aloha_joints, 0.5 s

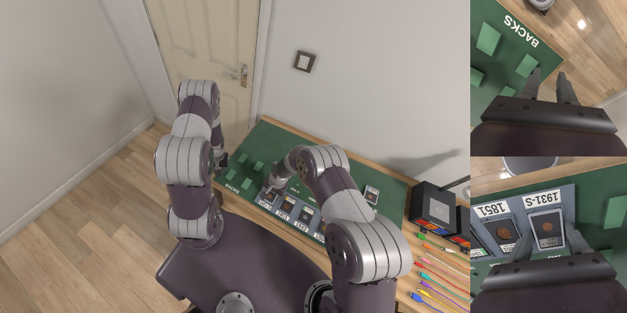R joints -39 46 37 77 0 20 40, 375 67 841, 0 0 -100, 2 100 0, 64. L joints 28 22 52 96 1 10 -1, 332 331 883, 1 0 -100, -46 89 0, 34. Torso joints 786. Base. Head 31 56. Camera 3 39 1650, 47 29 -83, 52 -85 0
[0.483, 0.382, 0.910, 1.670, 0.015, 0.171, -0.019, 0.37, -0.680, 0.798, 0.641, 1.343, 0.008, 0.355, 0.695, 0.68, 0.786, 0.000, 0.000, 0.000, 0.550, 0.979]

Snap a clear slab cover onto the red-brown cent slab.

[0.483, 0.382, 0.910, 1.670, 0.015, 0.171, -0.019, 0.37, -0.677, 0.779, 0.638, 1.355, 0.016, 0.366, 0.684, 0.32, 0.786, 0.000, 0.000, 0.000, 0.549, 0.979]
